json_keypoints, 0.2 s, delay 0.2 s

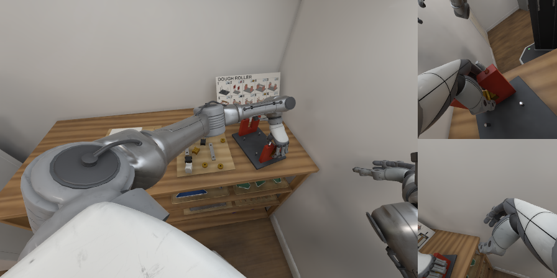R 588 -188 307, 50 50 -70, 70 -71 -1, 50, tips 13 18 134, 25 84 135, 6 84 136, -11 84 132. L 694 73 82, 2 -1 -100, 55 84 0, 35, tips 14 -25 134, 25 -76 135, 7 -76 135, -12 -75 131. Base. Head 36 47. Camera 122 46 689, 55 40 -73, 59 -81 0
{"right": {"points": [527.7, -248.2, 391.7, 563.1, -163.0, 307.5, 612.2, -212.4, 306.9], "thumb": [13.2, 17.9, 133.8], "index": [25.1, 83.7, 135.5], "middle": [6.4, 83.9, 135.6], "ring": [-11.1, 84.4, 131.6]}, "left": {"points": [691.9, 73.7, 202.0, 709.3, 96.0, 82.1, 679.1, 49.7, 81.9], "thumb": [14.4, -25.0, 133.9], "index": [24.5, -76.4, 135.5], "middle": [6.5, -76.5, 135.5], "ring": [-11.9, -75.0, 131.3]}, "base": [0.0, 0.0, 0.000], "head": [0.630, 0.819]}

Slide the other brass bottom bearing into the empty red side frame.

{"right": {"points": [527.5, -247.9, 392.0, 563.0, -162.9, 307.7, 611.9, -212.3, 307.2], "thumb": [13.4, 17.8, 133.8], "index": [25.3, 83.2, 135.5], "middle": [6.4, 84.0, 135.6], "ring": [-11.2, 84.3, 131.6]}, "left": {"points": [691.3, 76.2, 280.2, 708.8, 99.4, 160.2, 677.4, 50.4, 160.2], "thumb": [13.8, -23.3, 133.7], "index": [24.5, -77.4, 135.5], "middle": [6.5, -77.3, 135.5], "ring": [-11.9, -78.5, 131.3]}, "head": [0.628, 0.819]}
